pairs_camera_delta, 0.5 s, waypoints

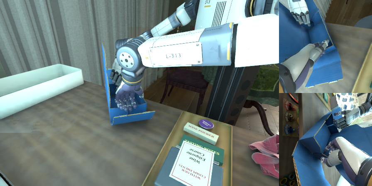R -121 -32 728, -43 85 30, 30 45 -84, 10, tips 15 29 124, 15 65 126, 6 44 72, -10 41 64, -22 40 57. L -10 70 510, 17 96 21, 40 13 -91, 0, tips 65 -96 80, 23 -81 105, 5 -84 112, -13 -78 105, -31 -69 91. Camera 1099, 2 -88 -47

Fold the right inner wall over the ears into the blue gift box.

R: position x=-1 y=-91 z=-6 rotation rx=-6.0 ry=+3.7 rz=-10.4 grip=+13 thumb thumb_x=+0 thumb_y=-11 thumb_z=+0 index index_x=-1 index_y=+10 index_z=+0 middle middle_x=+0 middle_y=+0 middle_z=+2 ring ring_x=+0 ring_y=-1 ring_z=+1 little little_x=+0 little_y=+0 little_z=+2 | L: position x=+1 y=+8 z=+4 rotation rx=-1.3 ry=+0.5 rz=-1.3 thumb thumb_x=+0 thumb_y=+0 thumb_z=+0 index index_x=+1 index_y=-1 index_z=+1 middle middle_x=+0 middle_y=+0 middle_z=+0 ring ring_x=-1 ring_y=-3 ring_z=+2 little little_x=+0 little_y=+0 little_z=+0
